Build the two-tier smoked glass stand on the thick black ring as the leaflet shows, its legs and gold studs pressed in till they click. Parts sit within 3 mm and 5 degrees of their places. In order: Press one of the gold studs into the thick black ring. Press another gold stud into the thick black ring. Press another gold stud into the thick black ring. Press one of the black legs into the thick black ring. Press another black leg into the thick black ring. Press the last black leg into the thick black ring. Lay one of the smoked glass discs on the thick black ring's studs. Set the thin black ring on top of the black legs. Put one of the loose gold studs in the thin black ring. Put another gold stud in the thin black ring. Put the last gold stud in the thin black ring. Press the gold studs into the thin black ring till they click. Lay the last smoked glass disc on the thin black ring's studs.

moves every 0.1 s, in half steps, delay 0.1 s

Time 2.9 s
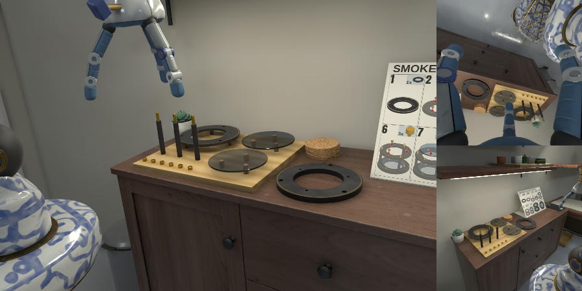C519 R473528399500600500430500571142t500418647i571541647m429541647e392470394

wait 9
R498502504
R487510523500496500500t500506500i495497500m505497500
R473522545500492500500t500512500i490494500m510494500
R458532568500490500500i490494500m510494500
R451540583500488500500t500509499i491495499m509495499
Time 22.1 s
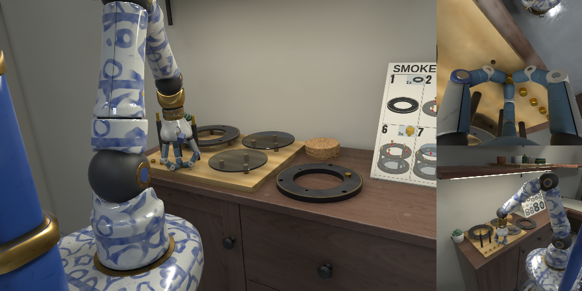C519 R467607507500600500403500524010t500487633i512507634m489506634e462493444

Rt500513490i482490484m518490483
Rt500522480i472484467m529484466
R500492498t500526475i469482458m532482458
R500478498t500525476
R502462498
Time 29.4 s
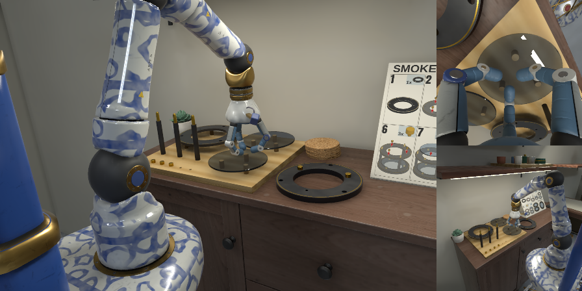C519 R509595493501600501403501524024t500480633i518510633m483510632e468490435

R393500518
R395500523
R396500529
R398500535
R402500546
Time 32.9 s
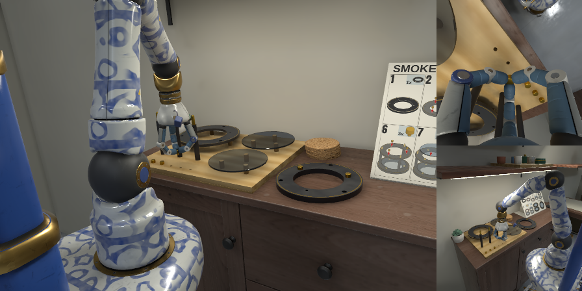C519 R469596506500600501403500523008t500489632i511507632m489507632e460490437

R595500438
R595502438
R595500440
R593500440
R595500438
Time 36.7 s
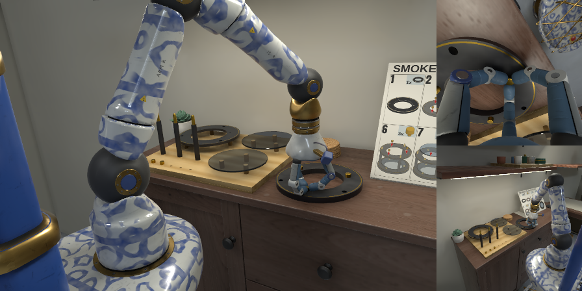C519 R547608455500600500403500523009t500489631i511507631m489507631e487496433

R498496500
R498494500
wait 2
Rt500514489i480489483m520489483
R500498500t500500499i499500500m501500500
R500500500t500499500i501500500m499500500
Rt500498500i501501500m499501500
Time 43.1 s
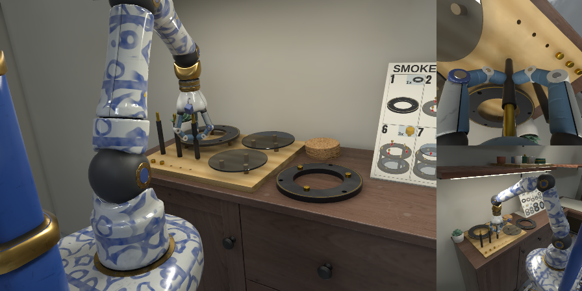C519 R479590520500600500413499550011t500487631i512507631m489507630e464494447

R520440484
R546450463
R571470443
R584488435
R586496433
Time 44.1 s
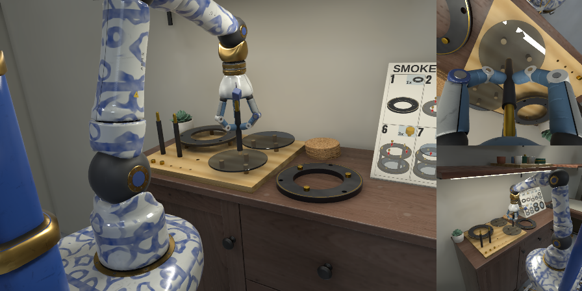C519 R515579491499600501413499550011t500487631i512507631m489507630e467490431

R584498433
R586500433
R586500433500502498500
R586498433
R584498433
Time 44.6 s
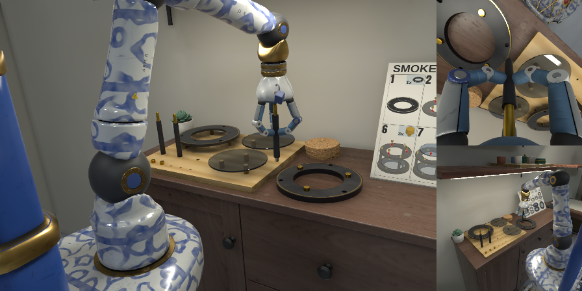C519 R535579475499600501414499550011t500487631i512507631m489507630e472490430

R584500433
R586500435
R586500435e544516507
R582504435
R568514445
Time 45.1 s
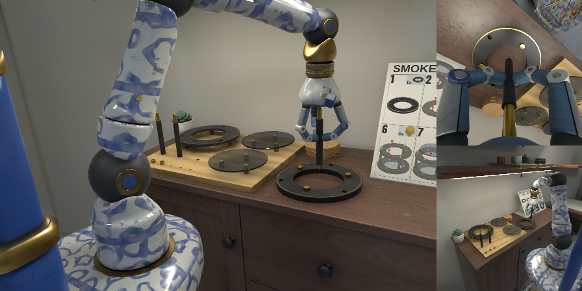C519 R560580456499600501414499551011t500487631i512507631m489507630e486495430

R553524458
R531530477
R513530489
R502520496
hold
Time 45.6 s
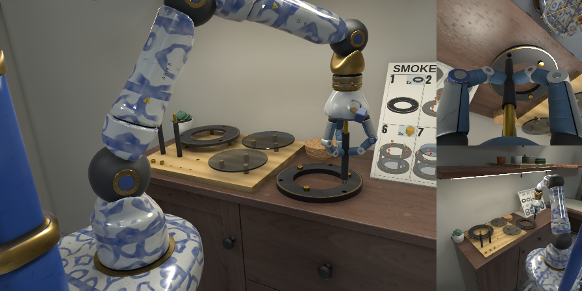C519 R567586449499600501414499551011t500487631i512507631m489507630e492499431

R500500500500500498500
hold
hold
R498506498
R496514496
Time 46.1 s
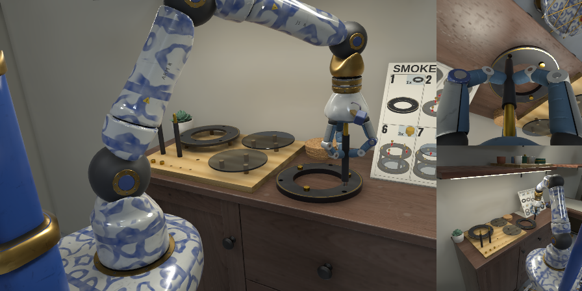C519 R567587449500600501414500551011t500487631i512507631m489507630e492498431

R496518498
R498516500
R500516500
R500514500
R500512500
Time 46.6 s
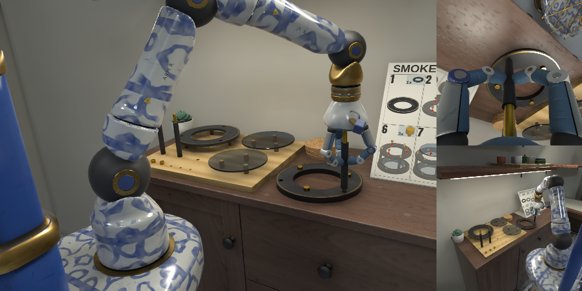C519 R567591449500600501414500551011t500487631i512507631m489507630e493499431

R500508500
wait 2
R500500500
hold
R500502500
R500508500
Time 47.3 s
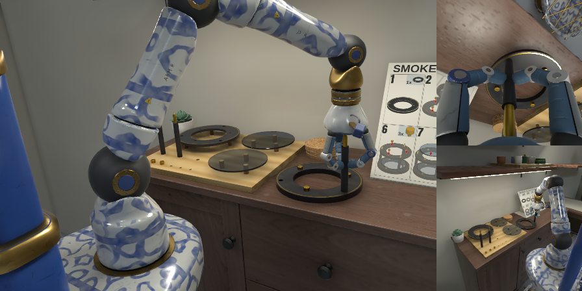C519 R567593449500600501414500551011t500487631i512507631m489507630e494499431

R500516500
R500524500
R500528498
R498528498
Ri471482466m529483466
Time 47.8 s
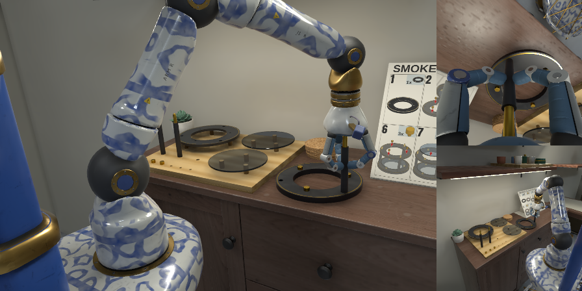C519 R567594449501600501414501550012t500487630i512507630m488507630e494499431

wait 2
R500510498
R500496498
R500494498
R500494498
hold
Rt500523478i471483464m529483464
Rt500518485i475485474m524486474
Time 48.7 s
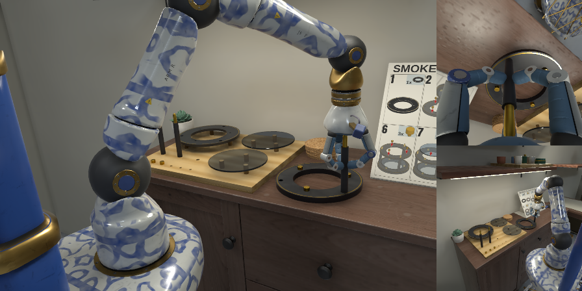C519 R567593449500600501414500551011t500487631i512507631m489507631e494499431

R500498498t500507495i490494493m510494493
Rt500499500i500500501m500500501
R500500498t500499500i501501500m499501500
Rt500498500i502501500m498501500
Rt500498499i502501499m498501499
Rt500494500i505502500m496502500
Rt500495501i505502501m495503501
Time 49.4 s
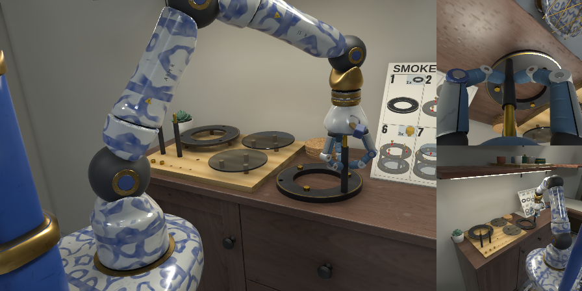C519 R567593449500600501414500551016t500484631i513508631m486508631e494499431

Rt500498501i502501501m497502501
R500482500t500495501i505503501m494503501
R500458500t500491501i508505501m492504501
R500428500
R500404502
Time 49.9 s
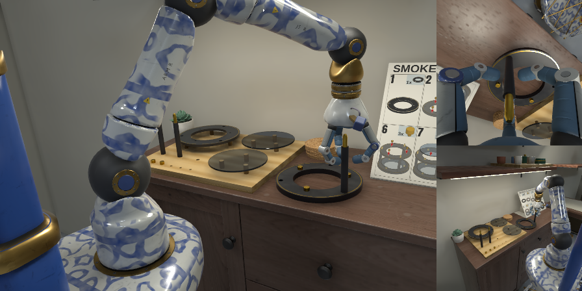C519 R567587449500600501414500551034t500474632i521512632m478513632e493498430

R482408514
R460426532
R436456549
R421482564
R410496571
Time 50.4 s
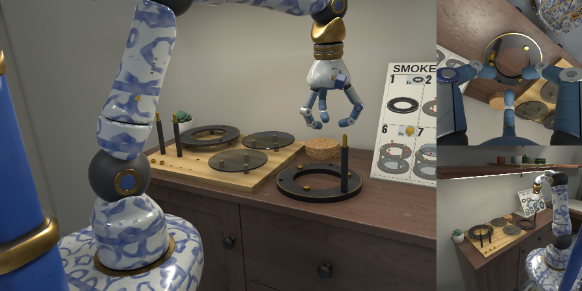C519 R557569456501600501414500551042t500471633i525515633m475514633e483494428

R410500571
R410500569500498502500
R410500569
R410500571
R412500571
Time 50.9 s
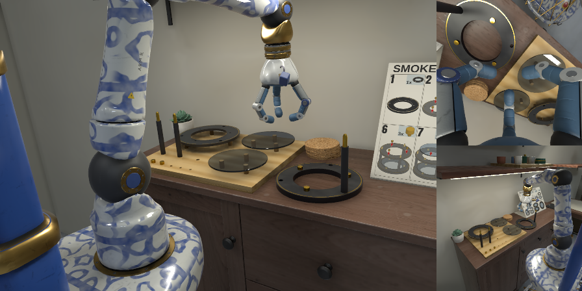C519 R533569475501600500413500550042t500471633i525515633m475514633e470489427

R412500569500500502500
R412500569
R410498569
R410500569
R412500569
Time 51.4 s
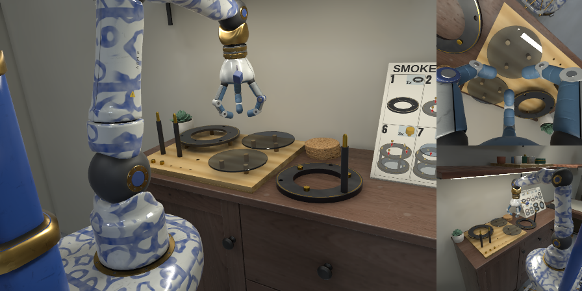C519 R507569495501600500414500550042t500471633i525515633m475514633e464489429

R412500571
R412500571
R410500569
R412498569500498502500
R412500569
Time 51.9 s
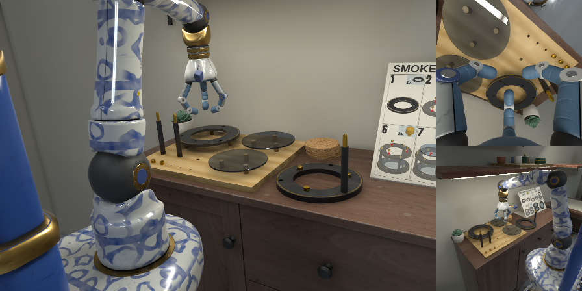C519 R486569512500600500413500550042t500471633i525515633m475514633e462490435

R416502567
R423500562
R436500549
R454500535
R474500519
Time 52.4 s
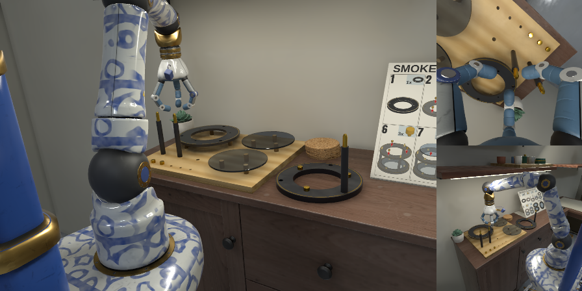C519 R466569528500600499413500550042t500471633i525515633m475514633e461494448

hold
R498498502
hold
R500500500t500503500i499499500m501500500
R502512500t500507500i496497500m505498500
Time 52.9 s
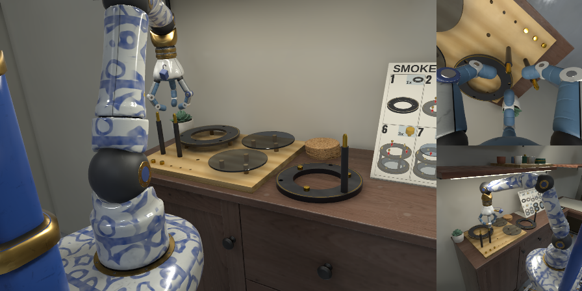C519 R464569529500600500413500550042t500471633i525515633m475514633e461495449

R504528500t500506500
R504552500t500504500i496497500m505497500
R502572498t500503500i496498500m504498500
R500578498t500501498i494497497m505497497
R500572500t500498500i499500500m501499500e496510520
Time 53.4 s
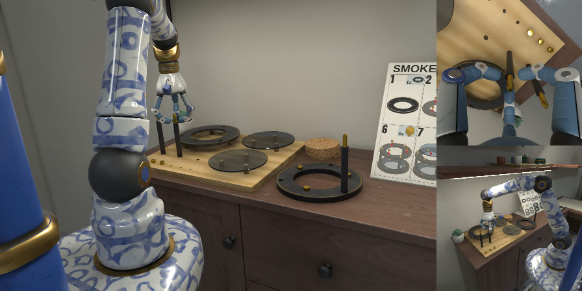C519 R465584530500600500413500549027t500478632i519511632m482511632e462496452

R500554500t500499500i499499500m501499500e494508515
R498536500t500505498i493496496m507496496e499506510
R500518498t500503501i499500501m500500501
R500508498t500504498i495497497m505497497
R500504500t500499502i503502503m497502503
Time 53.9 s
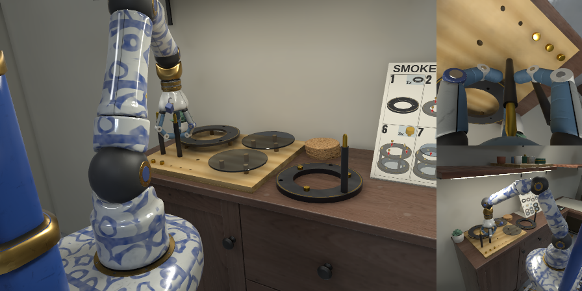C519 R465592530500600500413500549020t500480631i515509631m485509631e462498455

hold
Ri503502502m497502502
Rt500503501i497498501m503498501
Rt500506500m504497500
hold
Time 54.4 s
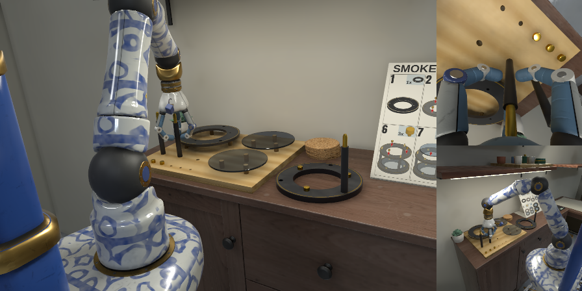C519 R465593530500600500413500549021t500481633i516509633m485509633e462498455

Rt500505500i495497500m505497500
Rt500504500i495497500m505497500
Rt500501499i497498498m503499498
Rt500512490i482490484m517490484
Rt500522480i472484467m528484467
Rt500526475i468482458m531482459
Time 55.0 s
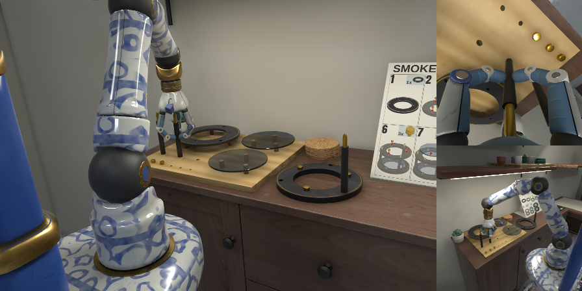C519 R465593530500600500413500549011t500486632i512506633m488506633e462498455

Ri469482460
R500498500
hold
hold
R500484500
R502464498
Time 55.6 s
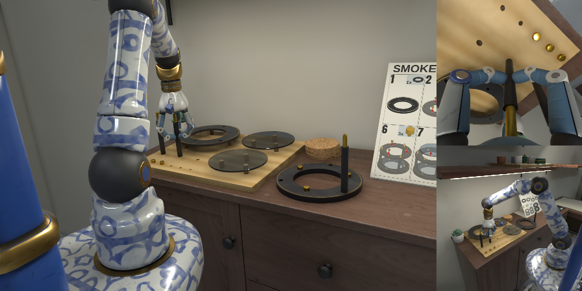C519 R465593530500600500413500549010t500488632i512507632m488507632e462498455

R511446495
R525438491
R555452480
R582472469
R599488463
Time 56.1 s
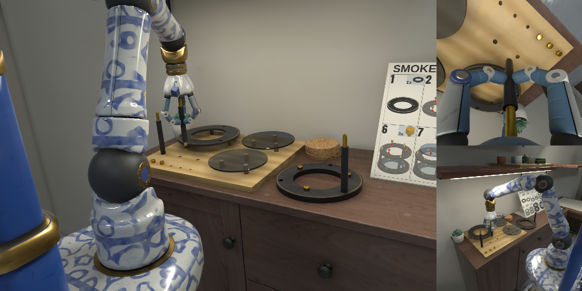C519 R473580526500600500413500549010t500488632i512507632m488507632e462495450

R603494461
R601500461
R601500461
R601500461500500498500
R603498461
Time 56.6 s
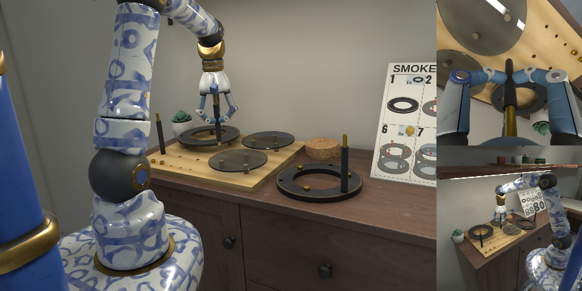C519 R502579515499600500413499549010t500488632i512507632m488507632e470494444

R601500463
R601500461
R601500461
R601498461
R601500463
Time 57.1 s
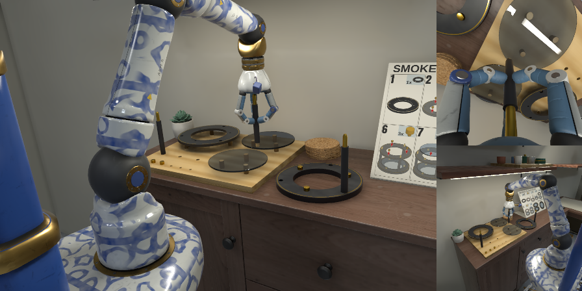C519 R526579506499600500413500549010t500488632i512507632m488507632e477496443

R601500463
R603500461
R603500461
R601500461
R597504462502500498500
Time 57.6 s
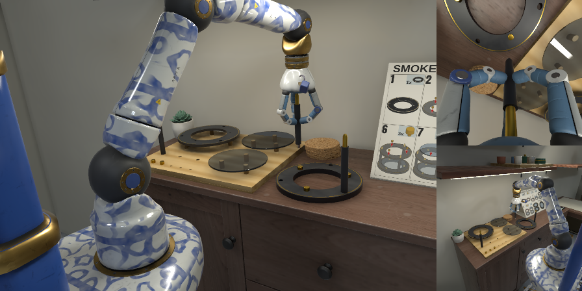C519 R553579496499600500413500549010t500488632i512507632m488507632e490502444

R582514469
R563524477
R538530486
R517530494
R502520498
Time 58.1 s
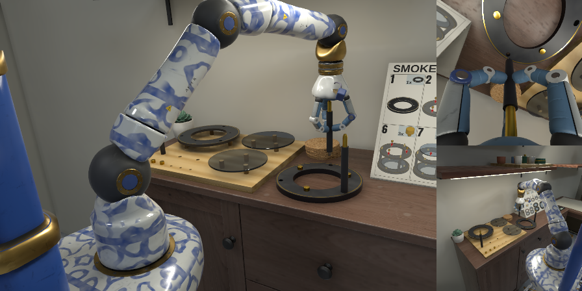C519 R570585489500600501413499549010t500488632i512507632m488507632e502510445

hold
hold
R500498500
hold
R500508498
R500516496t500524477i468482459
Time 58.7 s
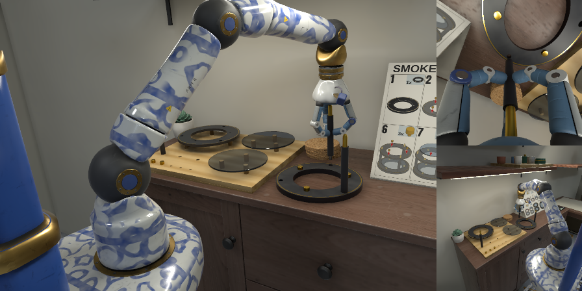C519 R570587489500600501413500549010t500488632i512507632m488507632e503511445

R500518498
R500518500
R500516500
R500514500
R500512500
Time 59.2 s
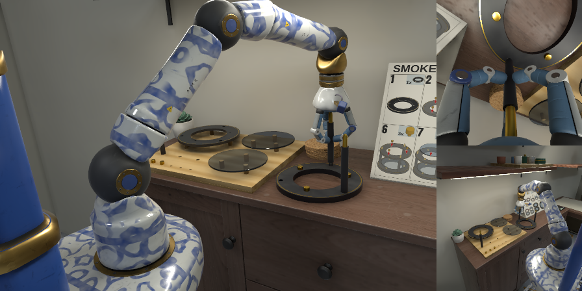C519 R570592489500600501413500549010t500488632i512507632m488507632e503511445

R500510500
hold
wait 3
R500508500
R500516500
R500524498
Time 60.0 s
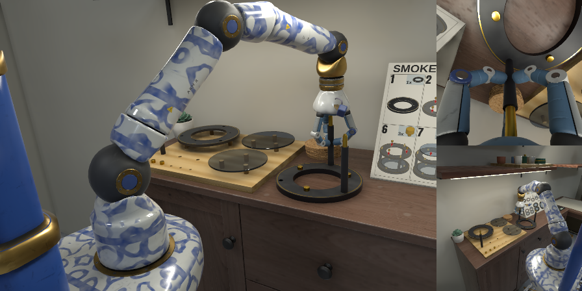C519 R570593489500600501413500549011t500488631i512507632m488507632e504512445

R500530500
hold
R500528498t500524477i469481461m532482461
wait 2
R500510498
R500496498
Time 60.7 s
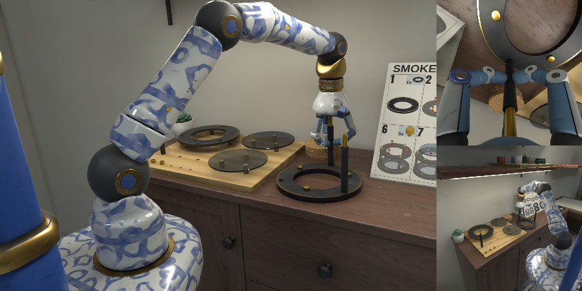C519 R570594489501600501413500549011t500488631i512507631m488507631e504512445

R500494498
R500494498
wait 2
R500496498t500514489i480488482m520488482
R500498498t500500499i499500500m501500500
Rt500499500i501500500m499500500
R500500498t500498500i501501500m499501500
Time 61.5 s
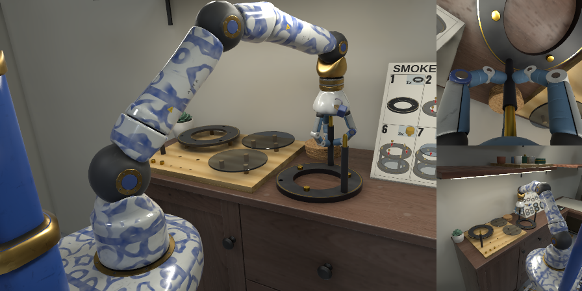C519 R570593489500600501413500549011t500487632i512507633m488507633e504512445

Rt500498500i502501500m499501500
Rt500497500i502501500m499501500
Rt500493500i506503500m495503500
R500498500t500498500i502501500m498502499
R500480500t500494500i505503499m494504499
R500456500t500491501i508505500m491505500
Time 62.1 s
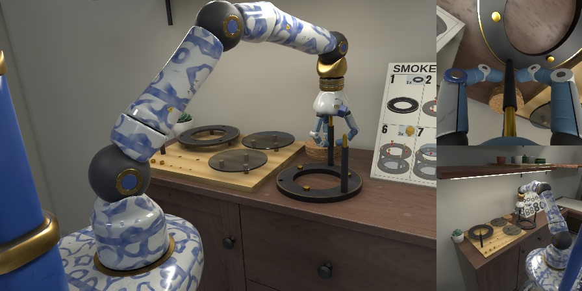C519 R570593489500600501413500549023t500481632i517510633m483510633e504512445

R500426500t500490501
R498404502
R479406510m498501500
R451426521
R422458532i501500500
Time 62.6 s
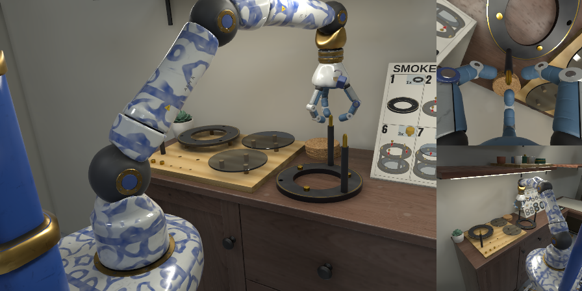C519 R569574489500600501413500549042t500471633i524514633m475514633e501508444

R405484540
R397498543
R394500545
R393500545
R393500545
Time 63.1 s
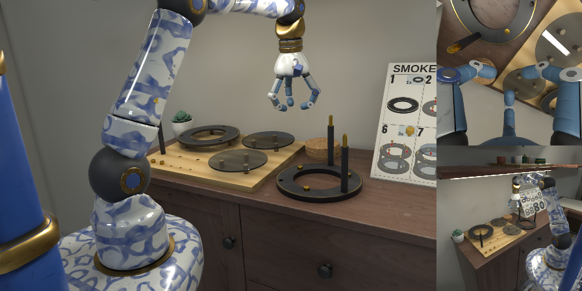C519 R542569501501600501413500549042t500471633i525514633m475514633e483498442

R395500543
R397498543498502502500
R396498545
R394500545500500502500
R395500543
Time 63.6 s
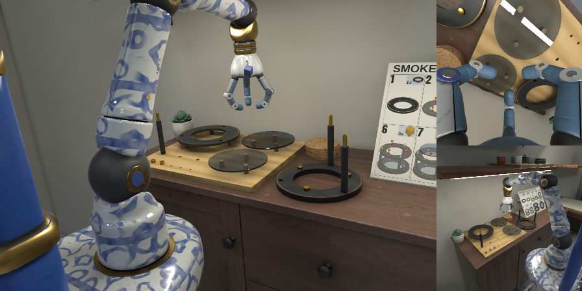C519 R514569512501600500414501550042t500471633i525514633m475514633e473494443

R397500543
R396500545e468500517
R396498545
R394498545
R397500543
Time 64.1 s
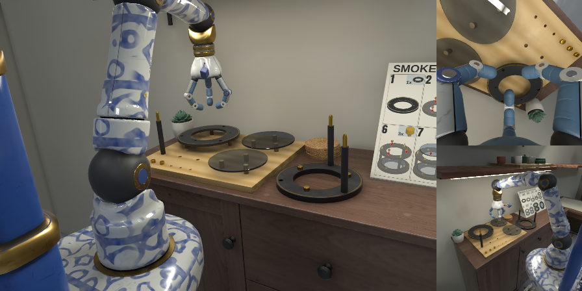C519 R486569524500600500413500550042t500471633i525514633m475514633e465494447

R395502543
R397500543
R401500541
R411500539
R428500530500500502500
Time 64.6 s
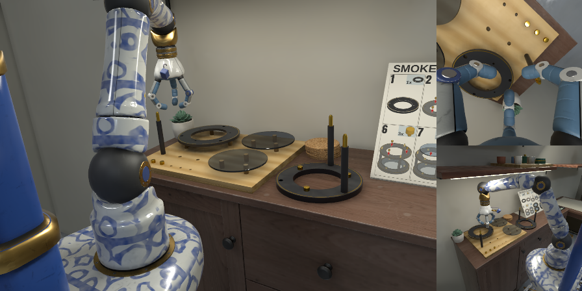C519 R460569535500600500413500550042t500471633i525514633m475514633e459498455

R447500520
R473500511
R489500505500500500500
hold
hold
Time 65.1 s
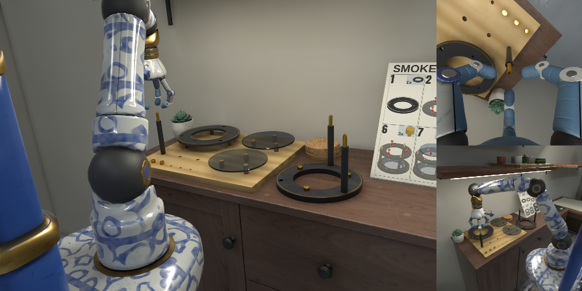C519 R450569539500600500413500550042t500471633i525514633m475514633e457500459

hold
hold
R502516498t500505500i496498500m504498500
R502536498t500506500i495497500
R502560500m504497500
R500574500t500504500i495497500m504497500
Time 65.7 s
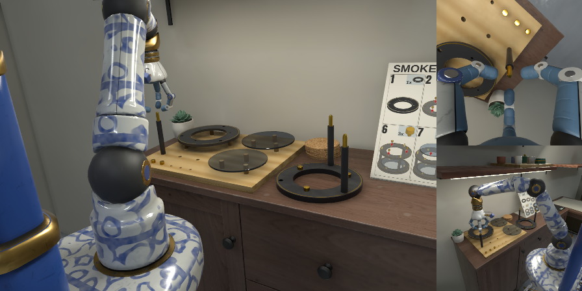C519 R450574539500600500413500550034t500475633i522513633m478513633e457500460

R500576500
R500568498t500501499i496497498m504498498
R500548498t500509494i486492491m514492491
R500530500t500500499i499499500m501500500
R500516500t500503499i496498498m504498499
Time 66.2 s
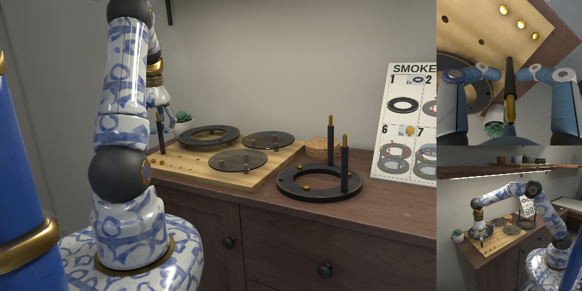C519 R450591539500600500413500550016t500482630i513507629m487507629e458503463

R500508500t500497504i506504505m494504505
Rt500499502
Ri504503502m497502502
Rt500505500i496498500m504498500
Rt500506500i496497500m504497500
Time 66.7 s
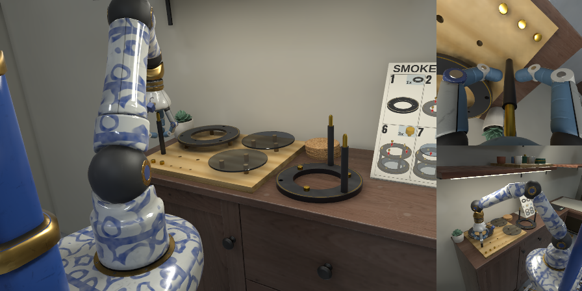C519 R450593539500600500413500550024t500480633i517510633m483510633e458503463

Rm504497500
Rt500504500i496497500m504498500
Rt500499500i495497500m505498500
Rt500510493i486492489m514492489
Rt500520483i475486473m525485473
